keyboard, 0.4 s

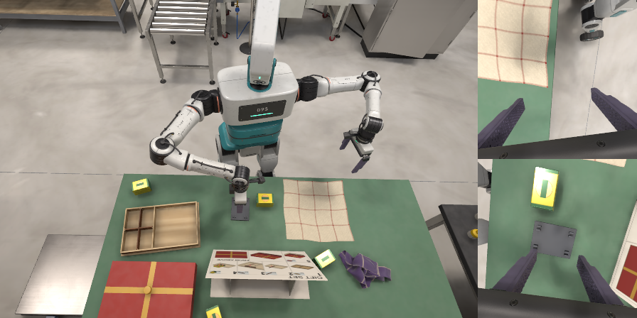R 24 1090 456, 0 100 0, 2 0 -100, 77. L 562 1044 669, 0 100 0, -21 0 98, 128. Base. Camera 2017, 2 84 53, 100 -2 0

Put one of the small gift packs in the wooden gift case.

R> d95 f5 w37 e1
